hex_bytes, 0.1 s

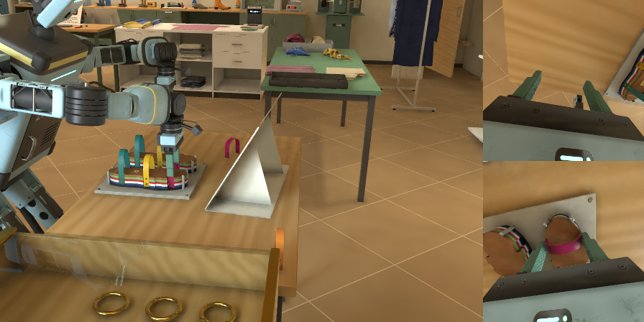R -204 567 1421, 1 100 -1, -9 -1 -100, 67. L -279 478 1854, 1 100 -1, -10 -1 -99, 81. Base. Camera 636, 1 35 93, 100 -2 0

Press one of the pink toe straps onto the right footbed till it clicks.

80080080080080080081280080080080080080042A800800800
